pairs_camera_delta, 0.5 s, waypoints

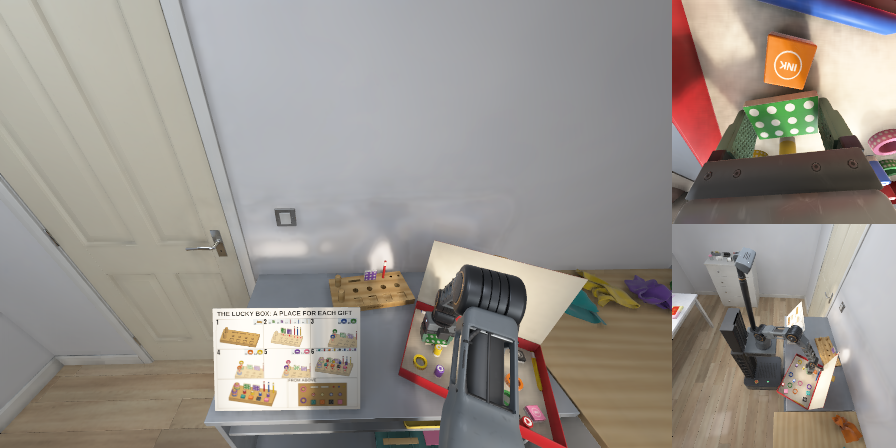R 362 411 820, 0 85 53, 99 7 -10, 74. Base. Camera 808, 0 -85 -53

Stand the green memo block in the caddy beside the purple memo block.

position x=+10 y=+3 z=+2 rotation rx=+0.0 ry=+11.5 rz=+7.2 grip=-6 | base forward=+0 left=+0 turn_left=+0.0
